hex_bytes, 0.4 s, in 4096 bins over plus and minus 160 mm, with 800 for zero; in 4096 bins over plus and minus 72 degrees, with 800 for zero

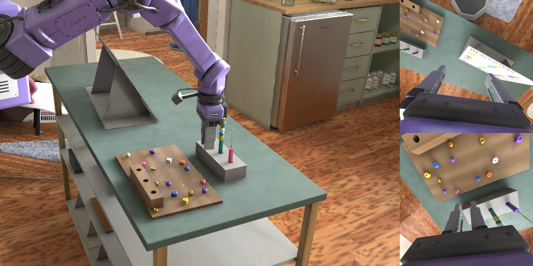R 44 596 1132, 0 100 0, -25 -1 97, 22. L -221 319 1485, 0 100 0, -63 0 77, 94. Base. Camera 721, 2 45 89, 100 -4 0

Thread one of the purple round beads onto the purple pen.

8FF65B9CA807809374C3E800800800800800800000800800800
